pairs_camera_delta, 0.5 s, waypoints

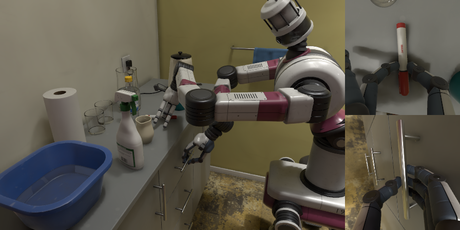R 74 203 1157, -59 74 31, -77 -63 3, 0, tips 0 -8 145, 23 13 148, 0 9 147, -23 7 146. L -34 2 1194, -34 81 48, 22 -42 88, 10, tips 0 16 144, 23 -96 134, 0 -12 146, -23 -96 134. Camera 758, -2 -90 -43

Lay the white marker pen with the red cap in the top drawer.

R: position x=+80 y=+13 z=-30 rotation rx=-1.6 ry=+1.2 rz=-2.5 thumb thumb_x=+0 thumb_y=+22 thumb_z=-12 index index_x=+0 index_y=-17 index_z=-7 middle middle_x=+0 middle_y=-12 middle_z=-6 ring ring_x=+0 ring_y=-10 ring_z=-5 | L: position x=+7 y=-48 z=-26 rotation rx=+0.0 ry=+0.0 rz=+0.1 grip=-10 thumb thumb_x=+0 thumb_y=-9 thumb_z=-3 index index_x=+0 index_y=+11 index_z=+7 middle middle_x=+0 middle_y=+14 middle_z=-6 ring ring_x=+0 ring_y=+11 ring_z=+7
